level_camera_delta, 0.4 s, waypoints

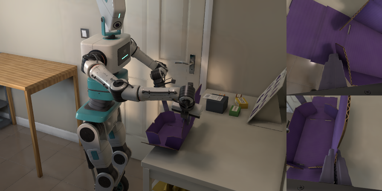R 209 694 1322, 12 80 59, 92 14 -37, 3. L 150 821 1617, 28 88 -39, 4 -42 -91, 0. Base. Camera 1694, 0 39 92, 100 0 0

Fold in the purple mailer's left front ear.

R499500500499499500497 L495494454504488500500 B500500500
